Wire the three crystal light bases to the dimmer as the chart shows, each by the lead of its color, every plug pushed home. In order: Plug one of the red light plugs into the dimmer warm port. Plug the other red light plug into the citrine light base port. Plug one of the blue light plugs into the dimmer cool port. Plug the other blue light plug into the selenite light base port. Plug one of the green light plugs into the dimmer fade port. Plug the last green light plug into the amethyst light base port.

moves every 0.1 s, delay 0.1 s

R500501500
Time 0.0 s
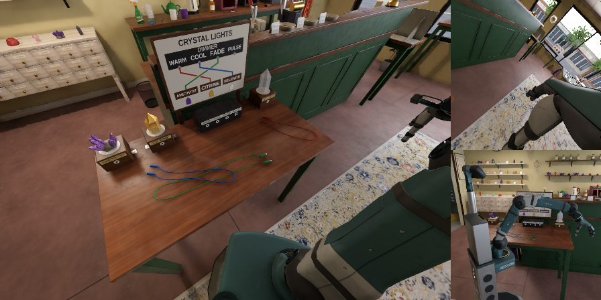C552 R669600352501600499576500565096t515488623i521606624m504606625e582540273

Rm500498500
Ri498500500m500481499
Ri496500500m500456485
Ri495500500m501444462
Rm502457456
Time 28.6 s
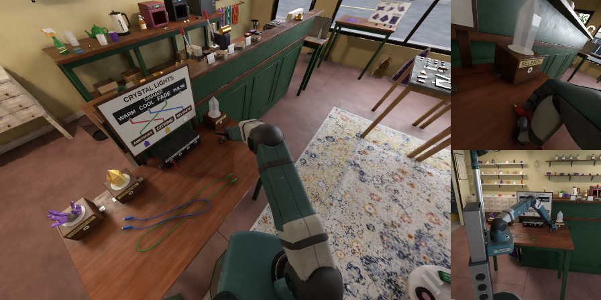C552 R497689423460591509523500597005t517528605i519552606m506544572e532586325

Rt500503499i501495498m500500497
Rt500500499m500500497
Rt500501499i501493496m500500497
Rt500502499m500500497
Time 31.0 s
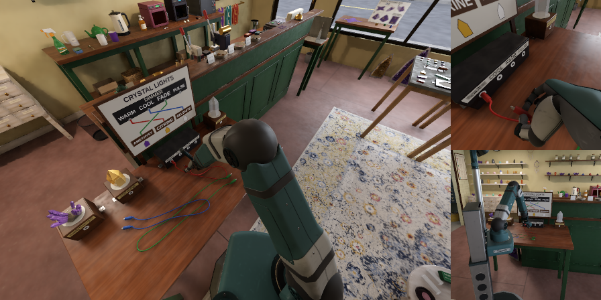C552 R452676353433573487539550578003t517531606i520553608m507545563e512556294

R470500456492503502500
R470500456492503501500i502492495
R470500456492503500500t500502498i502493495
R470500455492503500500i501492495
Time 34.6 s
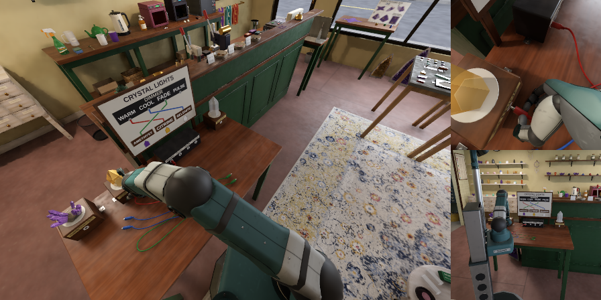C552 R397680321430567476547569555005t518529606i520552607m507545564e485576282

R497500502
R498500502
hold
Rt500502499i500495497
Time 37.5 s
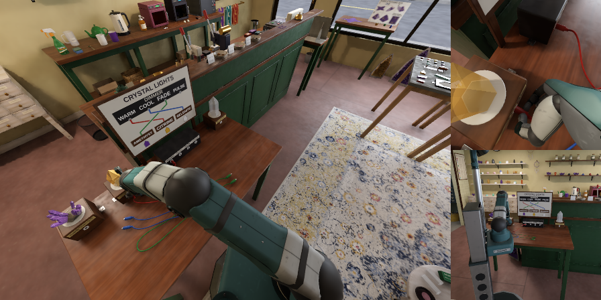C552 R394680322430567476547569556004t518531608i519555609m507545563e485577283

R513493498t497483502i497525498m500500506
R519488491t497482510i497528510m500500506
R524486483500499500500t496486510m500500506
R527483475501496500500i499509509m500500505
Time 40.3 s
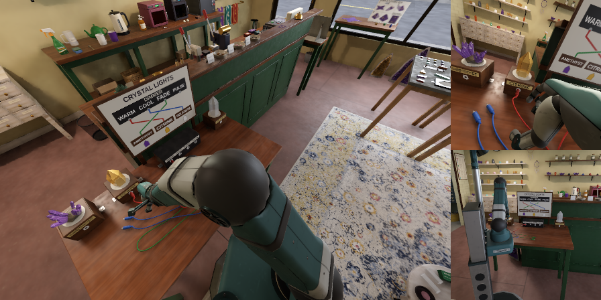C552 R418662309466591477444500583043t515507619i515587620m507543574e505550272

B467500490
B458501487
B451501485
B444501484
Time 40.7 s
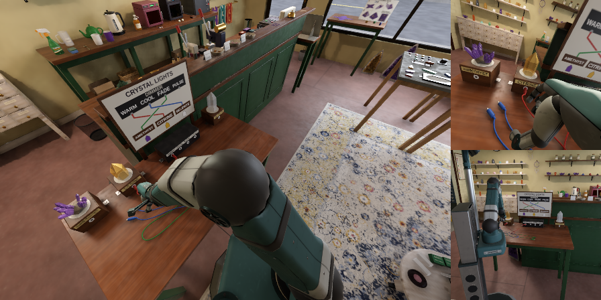C552 R418662309466591477444500583043t515507619i515587620m507543574e505550273

B439501483
B435501481
B433501480
B433501480
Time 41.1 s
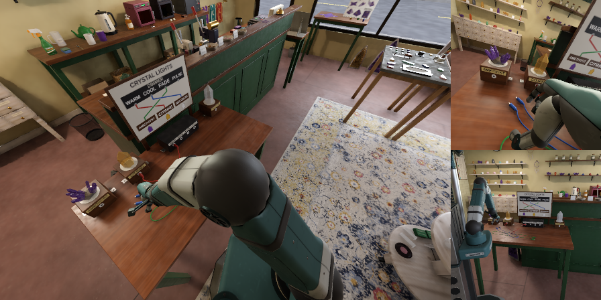C552 R418662309466591477444500583043t515507619i515587620m507543574e505550273

B434501480
B435501480
B439501482
B444501484
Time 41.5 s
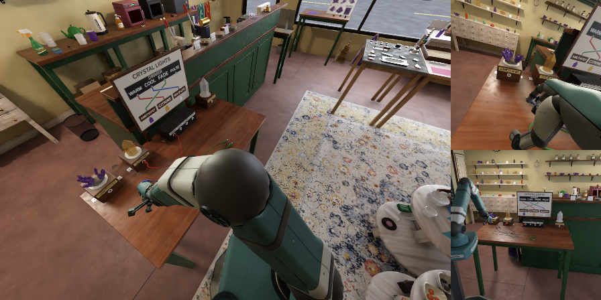C552 R418662309466591477444500583043t515507619i515587620m507543574e505550273

B451501485
B458501487
B467501491
B476500495
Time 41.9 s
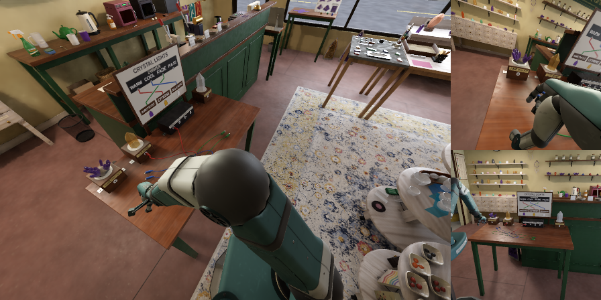C552 R418662309466591477444500583043t515507619i515587620m507543574e505550273

B486500498
hold
hold
R500504512500502500500 B500500500
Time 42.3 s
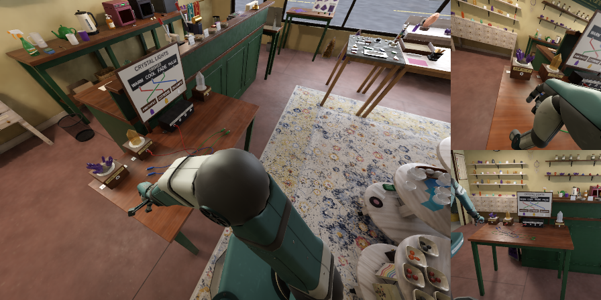C552 R418662309466591477444500583043t515507619i515587620m507543574e505550273

R498507523500504500500
R497510532500505500500
R497511539500506500500
R498512543500506500500
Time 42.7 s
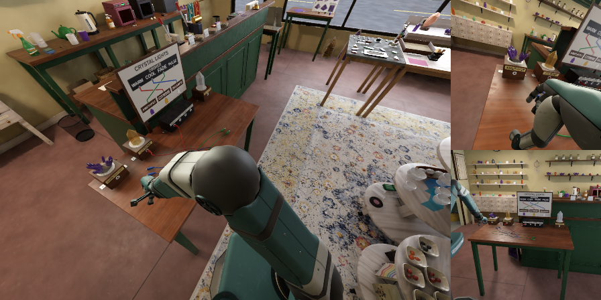C552 R417666322465591479450500587043t515507619i515587620m507543574e502554279

R498513544500506500500
R497513545500506500500
R498512545500506501500
R498511544501506501500
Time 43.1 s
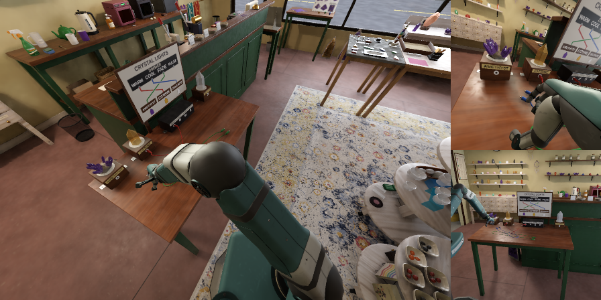C552 R415671341463591482458501591043t515507619i515587620m507543574e499563288

R499511541501505500500
R499510536501504500500
R499509531500504501500
R499507524500503501500
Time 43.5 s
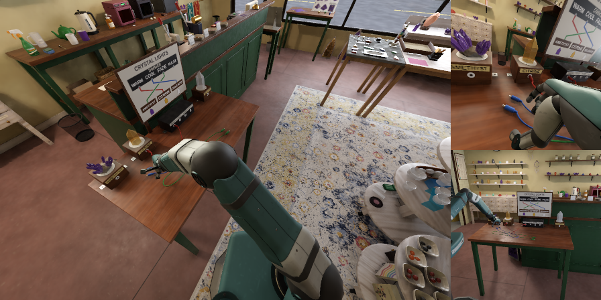C552 R413675358462591485465501594043t515507619i515587620m507543574e497572296

R500505519501502500500
R501503511
hold
hold
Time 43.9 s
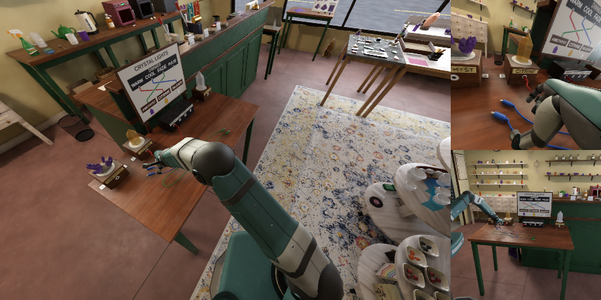C552 R413676362462591486466500594043t515507619i515587620m507543574e497575298

hold
R495504493498500500500
R489507484496500500500
R486510480496499499500
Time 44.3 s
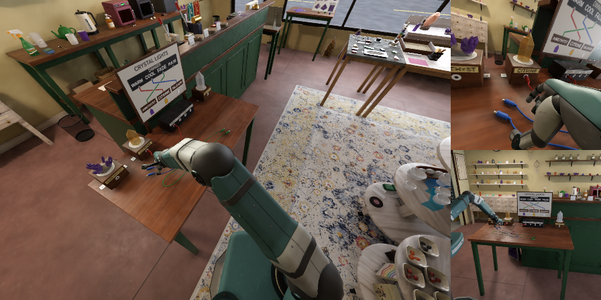C552 R411677358462591484466503594043t515507619i515587620m507543574e496575297

R487511481496499499500
R489513486497499499500
R492514492498499499500
R495514496498500499500
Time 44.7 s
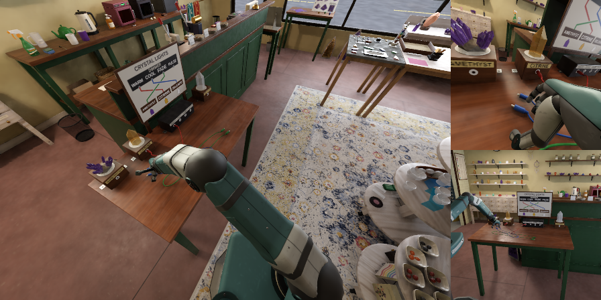C552 R406683352464591479465508593043t515507619i515587620m507543574e492579296

R497510498499500499500
R500506499
hold
hold
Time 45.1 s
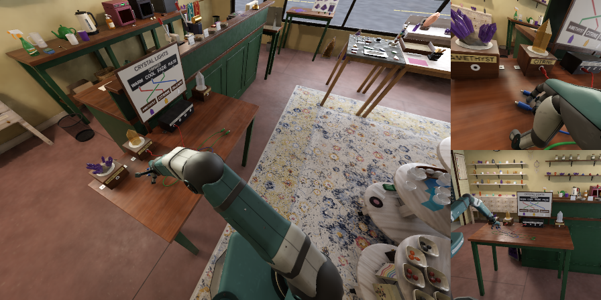C552 R406685352465591478465508593043t515507619i516586620m507543574e491581296

R500505497t501503497i500495493
R500507495t501505492
R500508495500499500500i499495492
R500506496t500504493i500496493
R501505496t501504494i501495495
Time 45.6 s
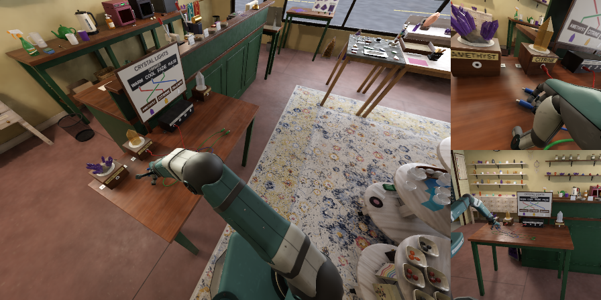C552 R406687351465591478464508593035t515512611i515581611m507543574e491582296

R500505497t501504496i501495497
Rt501504497i501495499
R500502502t500505499i500495500
R500502503502499500500t500505499i500495500
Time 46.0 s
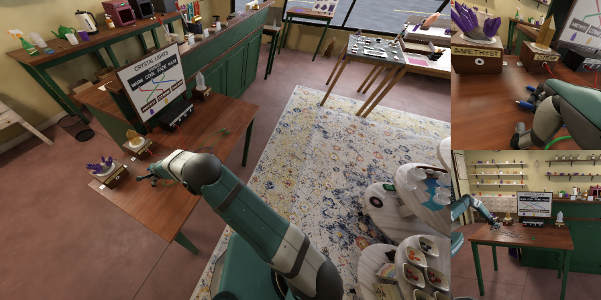C552 R406688350465591478464508593027t516517607i516575607m507543574e490582296

R500502503503498501500t500504500i500495500
R500502503504498502500t501503500i501495500
R499502503504498502500i501495500
R499502503503498501500t501502500i501495500
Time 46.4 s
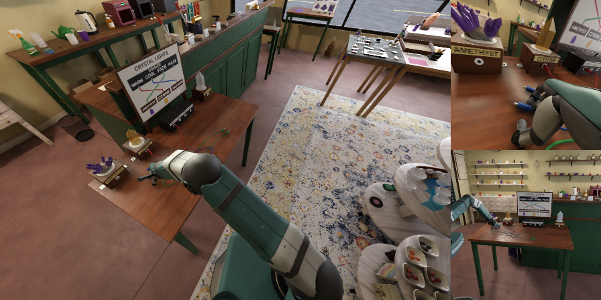C552 R406689351463591481461503592019t517522606i517569607m507543574e490583296

R499502503502499501500t500503500i500496500
R500502503t500504500i500496500
R500502502501500500500t500504500i500496500
R499502502t500504500i501496500
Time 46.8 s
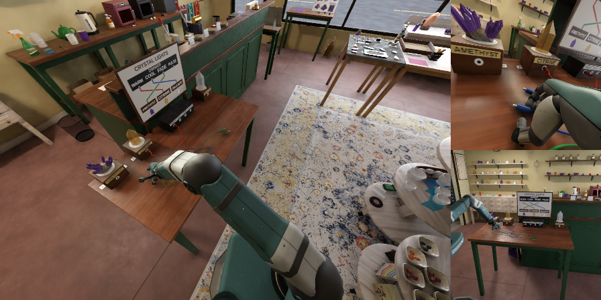C552 R405689353463591483460500592013t518526606i518563607m507543574e490584297

R499502503t500504500i501496500
Rt500504500i501496500
Rt500504500i500496500
Rt500504500i500496500
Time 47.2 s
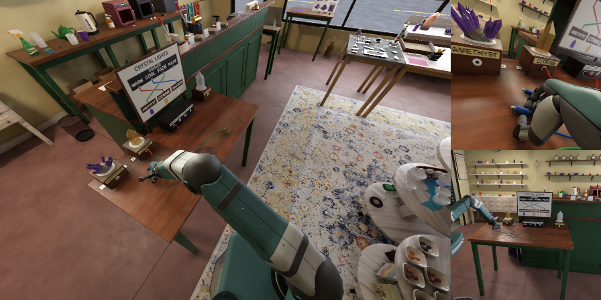C552 R405689353463591484460500592006t518530606i519558607m507543574e490584297

Rt500504500i500496500
Rt499500500i499500500
Rt500502499i501498499m500500499
Rt500505498i501495497m500500497
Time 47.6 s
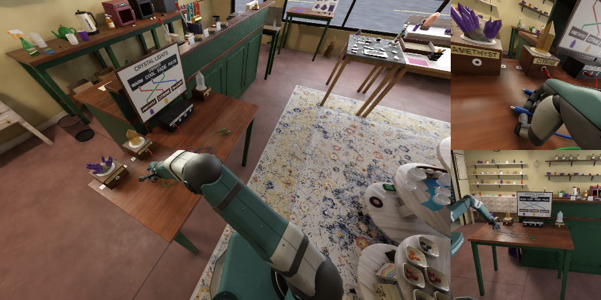C552 R405689353463591484460500592004t518532606i518557608m507543574e490584297

Rt500507497i501493496
Rt500504498i501496497m500500497
Ri501495498m500500497
Rt500501499i501498499m500500497
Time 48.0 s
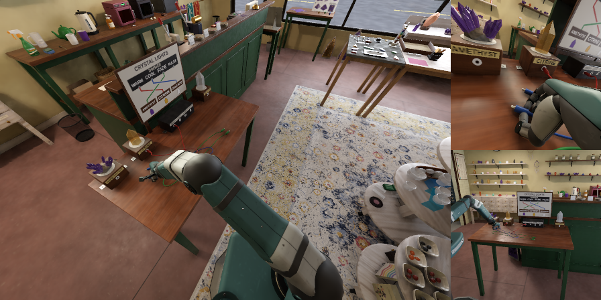C552 R405689353463591484460500592001t518534606i519557607m507543570e490584297

Rt499500499m500500497
Ri500497499m500500497
Rm500500497
Rt500501500
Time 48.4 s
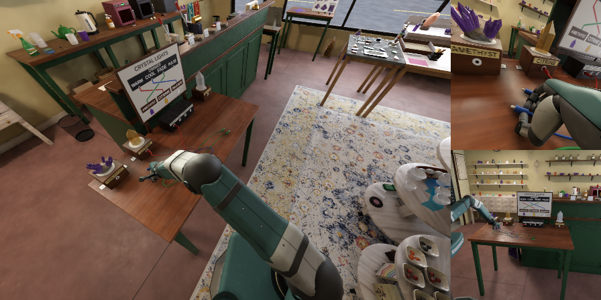C552 R405689353463591484460500592002t518533606i519557607m507543567e490584297

R500500500m500501498
R500493500
R501484500500501500500t500501499
R510476503498504500500
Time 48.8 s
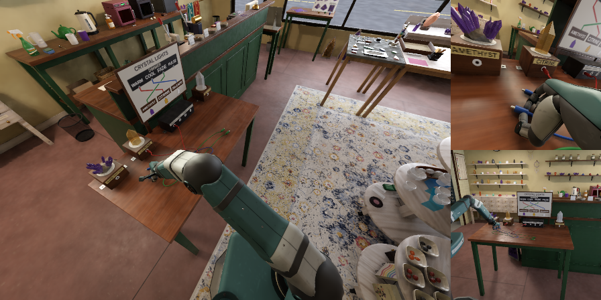C552 R405687353463591484460500592003t518533606i519557608m507544565e491581296

R521475508495508500500
R533481513491512500500
R543489516489516500500
R548494517488518500500t500502499i501496498m500501499
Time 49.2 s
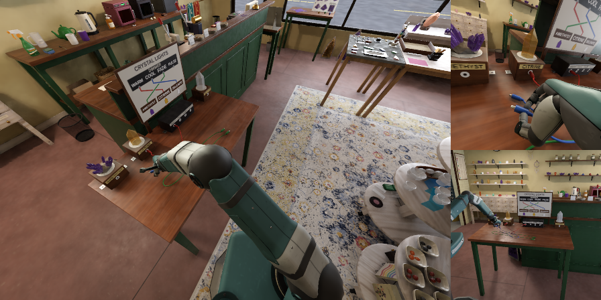C552 R416677357460590481474509596003t518533606i519557608m507544565e499571297

R549496518488519500500t500503498i501495497
R549497519489519500500m500501498
R550497519489520500500t500504498i501494497
R550497518489520500500t500504497i501493496
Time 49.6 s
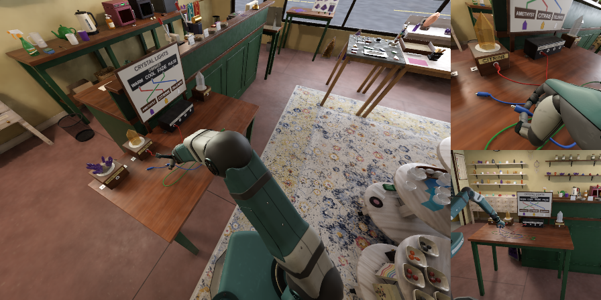C552 R437675365453586478502526597002t518534606i519557607m507545563e508565300

R550497518489520500500
R551497518489521500500t500507497i502491496
R551496519489522500500
R551497518490522500500
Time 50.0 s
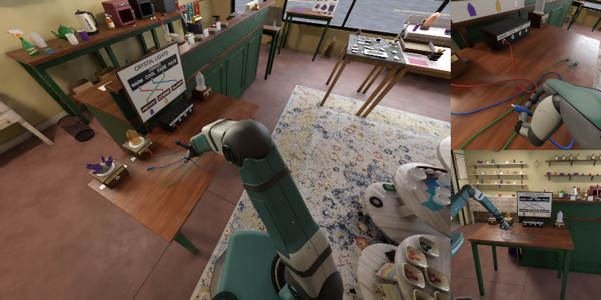C552 R458673372446582481532541586002t519534606i519556607m507545563e517560302

R550497518491521500500
R549497518491521500500
R547497517491521500500
R542497515492519500500
